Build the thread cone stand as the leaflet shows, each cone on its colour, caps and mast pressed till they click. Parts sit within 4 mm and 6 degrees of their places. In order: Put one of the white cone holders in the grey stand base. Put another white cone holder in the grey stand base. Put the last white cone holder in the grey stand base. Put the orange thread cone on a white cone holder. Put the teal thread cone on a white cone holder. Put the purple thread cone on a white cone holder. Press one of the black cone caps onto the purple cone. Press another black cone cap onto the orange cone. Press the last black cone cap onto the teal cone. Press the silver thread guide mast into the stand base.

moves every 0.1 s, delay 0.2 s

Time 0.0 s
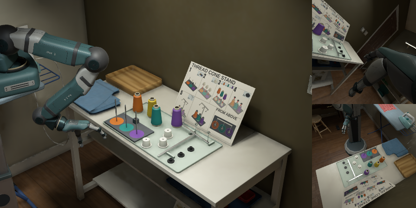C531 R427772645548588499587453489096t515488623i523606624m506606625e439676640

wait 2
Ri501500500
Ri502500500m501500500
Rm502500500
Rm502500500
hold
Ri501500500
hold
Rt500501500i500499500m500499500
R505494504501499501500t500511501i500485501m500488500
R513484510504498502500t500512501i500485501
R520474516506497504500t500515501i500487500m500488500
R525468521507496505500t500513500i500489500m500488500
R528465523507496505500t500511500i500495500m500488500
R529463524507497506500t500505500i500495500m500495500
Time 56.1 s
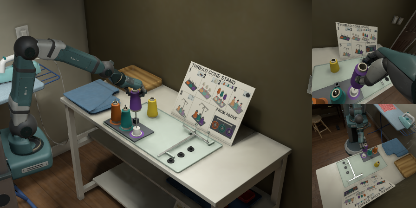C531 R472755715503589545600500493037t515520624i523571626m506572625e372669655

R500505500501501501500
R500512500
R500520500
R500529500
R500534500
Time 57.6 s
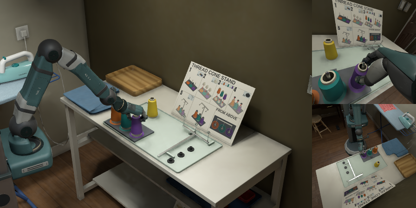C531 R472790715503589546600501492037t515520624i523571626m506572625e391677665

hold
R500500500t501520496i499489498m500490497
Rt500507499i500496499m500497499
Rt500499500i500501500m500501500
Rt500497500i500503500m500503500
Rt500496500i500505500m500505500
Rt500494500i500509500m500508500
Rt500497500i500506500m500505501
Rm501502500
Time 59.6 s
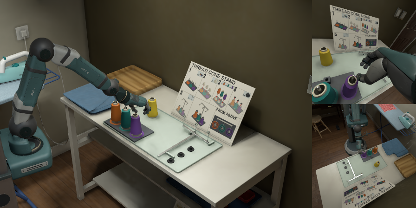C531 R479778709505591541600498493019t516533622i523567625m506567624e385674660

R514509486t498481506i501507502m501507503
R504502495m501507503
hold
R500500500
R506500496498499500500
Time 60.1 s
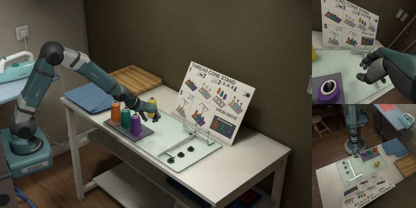C531 R489783702505595532600496495024t515528624i524567625m506567625e394678660

R514500489496499499500
R523507481494498499500
R529515476492497499500
R533520474491497499500
R533522473491496499500
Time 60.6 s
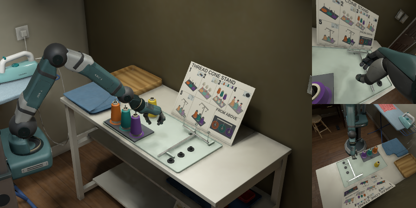C531 R496785696506596526600495498026t515526624i524567625m507567625e398680660

R533522472491496499500
R533522472491496499500
R533522473492496499500
R531521474492496499500
R527518477493496499500
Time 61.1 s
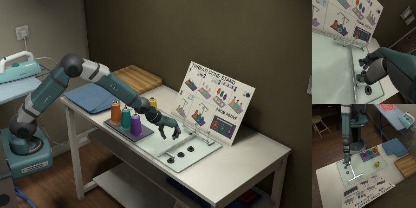C531 R511796683505599512600494506026t515526624i524567625m507567625e413690658

R520514482494497499500
R512508488497498499500
R505503495
hold
R500499500500500500500
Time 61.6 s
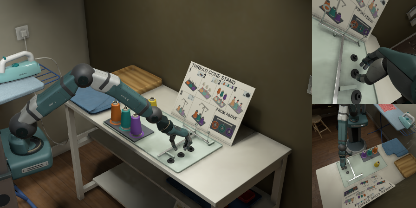C531 R524804672505600501599495512026t515526624i524567625m507567625e423700655

hold
R500500500t500502500i500499500m500498500
R500506500t500505500i500496500m500496500
R500513500m500496500
R500516500t500504500i500496500m500496500
R500515500t500504500i500496500m500496500
R500510500i500496500m500496500
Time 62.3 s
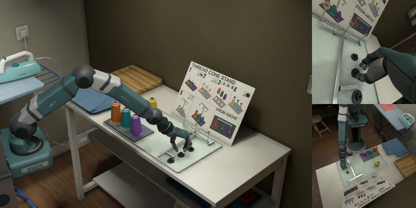C531 R524807672505600501599495513020t515530624i524564625m507564625e424702655

R500504500t500504500i500496500m500495500
Rt500504500i500496500m500495500
Rt500499500i500501500m500495500
Rt500502499i500499499m500500499
Rt500507498i499497499m500498499
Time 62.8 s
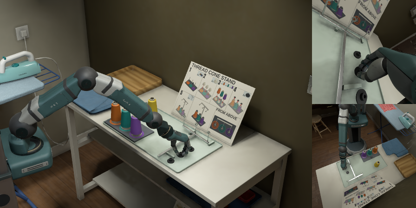C531 R524811672505600501599494513010t515534625i524560626m507558625e426704656

Rt500510497i499496499m500498498
R500493500
R500482500i499495498m499497498
R500468500t501508498
R500459500
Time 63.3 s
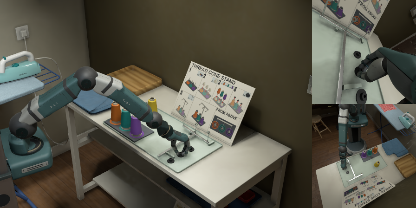C531 R524811672505600501599495513009t515535624i524559625m507557625e425704656

R499452501t501509498m500497499
R496449504500499500500
R488452510500498500500
R479459517500496501500i499495499
R470469524500495501500
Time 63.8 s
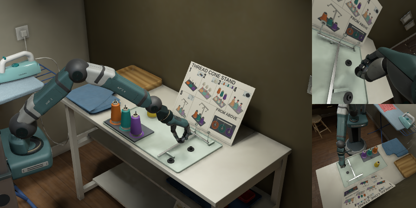C531 R523789673506600501599494513008t515535624i524559625m506557624e417693655

R464480529500494500500t501510496i499494498m500496498
R461489533500493500500t501511496i499493498m500495498
R460493534500492501500
R460494534500492501500
R459494534500492501500
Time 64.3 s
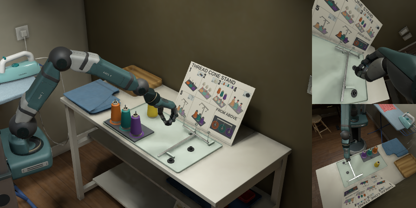C531 R507774685506600501597494522007t516536624i524559625m506557624e402681657

R459494534500491500500
R459495535500491500500
R460496535500491501500
R461498534500491501500
R468504528500492501500
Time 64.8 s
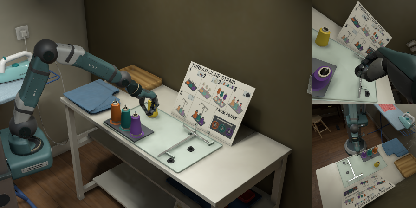C531 R486771703506600502592494538007t516536624i524559625m506557625e388675659

R477510520500495500500
R487509512500497500500
hold
hold
hold
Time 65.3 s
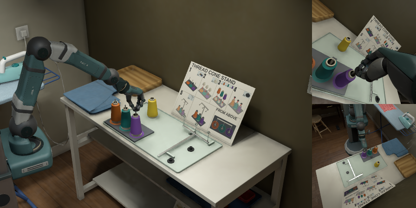C531 R472773714505600502587494548007t516536624i524559625m506557625e382673661

R500502501502502502500
R500503502503504502500
R501504502
R501504500501501501500
R500505500
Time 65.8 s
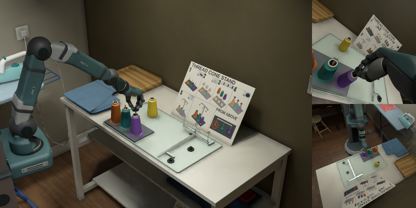C531 R472774715503600504589495546007t516536624i524559625m506557625e382673661

R500506500500500500500
R500507500
R500509500
R500510500t500510497m500496499
R500510500
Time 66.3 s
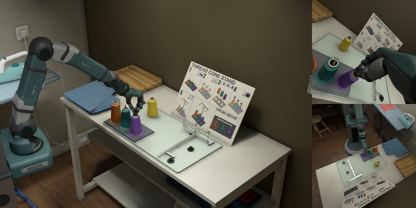C531 R472776716503600505589495545007t516536624i524559625m506556625e384674662

R500509500
R500509500
R500513500
R499516500
R500516500t501512496i499495498m499496498
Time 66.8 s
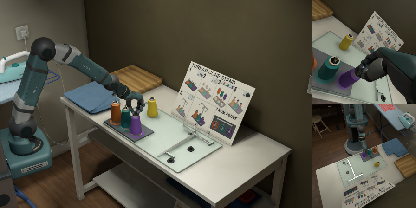C531 R472780716503600505589495545007t515535624i524558625m507556625e386675663

hold
hold
hold
R501509500t501508498i499496499m500496499
R501503500t500503500i500499500m500499500
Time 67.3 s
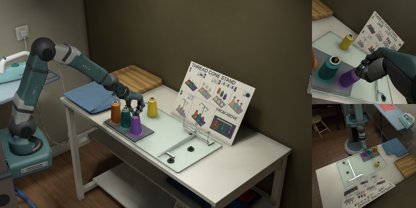C531 R472780716503600505589495545007t515536623i524558625m506557624e386675663

R500501500t500499500i500501500m500501500
R501498500t500497500i500503500m500504500
R504489498t500495500i500505500m500505500
R510481495500502500500t500492500i500508500m500510500
R524490487500504500500t500492500i500506500m500507500
